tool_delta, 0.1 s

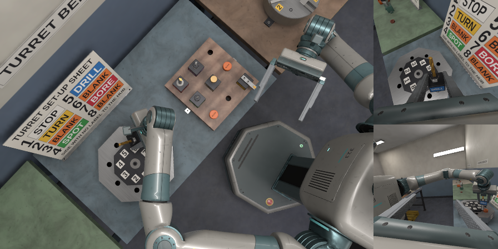R 279 848 106, -46 7 -89, -84 29 46, 128. L -191 1050 11, -48 85 -22, -42 0 91, 48. Camera 1221, 1 100 6, 100 -1 0

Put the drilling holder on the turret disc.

R500500500 L529507508510520487490
